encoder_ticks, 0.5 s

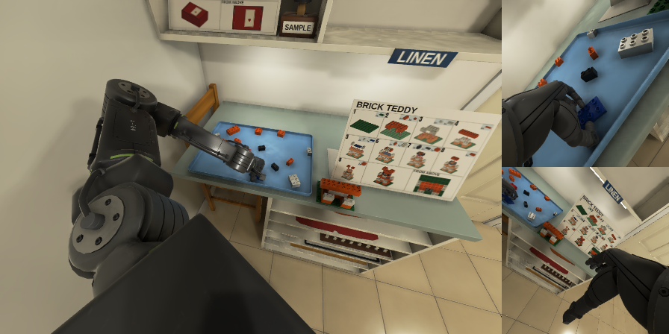R joints 4 98 29 141 101 -72 35, 351 -241 295, 0 0 -100, 92 39 0, 81, tips 13 -10 103, 18 89 104, 3 90 105, -11 90 102, -24 88 86. L joints 108 73 -143 125 27 -52 94, 438 324 3, 0 0 -100, -98 -22 0, 16, tips 14 -18 91, 14 -58 92, 6 -36 55, -8 -34 50, -18 -33 45. Torso joints 632. Base. Head 43 49. Camera 108 53 540, 48 45 -75, 68 -73 0
2090,3168,2381,3657,3194,1230,2448,81,13,-10,103,18,89,104,3,90,105,-11,90,102,-24,88,86,3272,2877,422,3472,2355,1457,3120,16,14,-18,91,14,-58,92,6,-36,55,-8,-34,50,-18,-33,45,632,0,0,2048,2536,2601

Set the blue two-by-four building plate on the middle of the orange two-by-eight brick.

2091,3167,2382,3658,3195,1229,2448,81,13,-10,103,18,89,104,3,90,105,-11,90,102,-24,88,86,3313,2902,430,3495,2401,1436,3070,1,14,-22,89,14,-53,90,6,-37,54,-9,-36,48,-18,-34,44,632,0,0,2048,2535,2602
